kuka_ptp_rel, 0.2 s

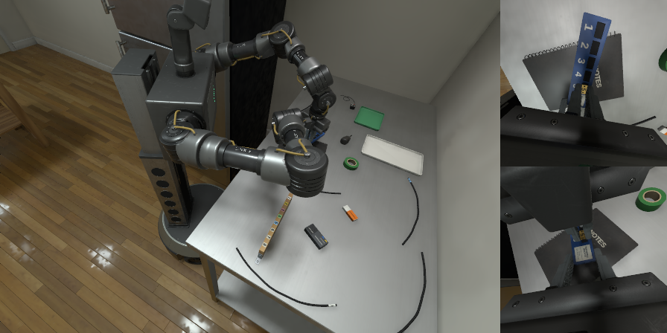R joints 102 29 -98 131 -58 -32 -35, 511 -56 961, 53 46 -71, 65 -76 0, 39. L joints 116 -10 -114 71 -71 34 32, 548 -31 974, 0 0 -100, 65 -76 0, 9. Torso joints 655. Base. Camera 243 -776 1639, 5 65 -76, 100 -1 6

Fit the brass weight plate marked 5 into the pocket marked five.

R: PTP_REL {A1 -0.05, A2 0.05, A3 0.01, A4 -0.06, A5 0.06, A6 0.03, A7 -0.12}
R: GRIP(29.4)
L: PTP_REL {A1 -0.21, A2 -0.02, A3 0.00, A4 0.07, A5 0.08, A6 -0.21, A7 0.12}
L: GRIP(7.1)
